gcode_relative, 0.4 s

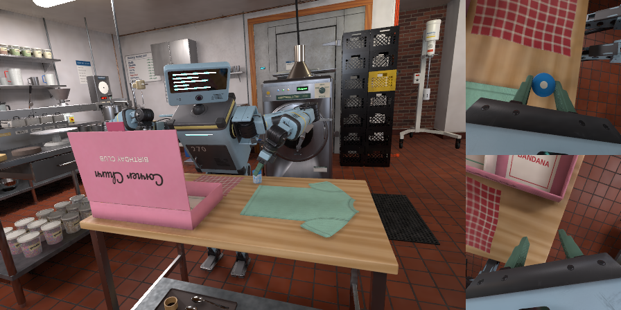R 421 -162 151, 17 11 -98, 53 -84 0, 60. L 291 356 55, 1 -49 -87, -100 -1 -1, 41. Base. Camera 1428 714 436, -90 -38 -24, -37 93 -7

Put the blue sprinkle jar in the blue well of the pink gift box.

T2 G91 G1 X2.1 Y-2.6 Z27.7 A0.0 B0.1 C0.5 S31.6
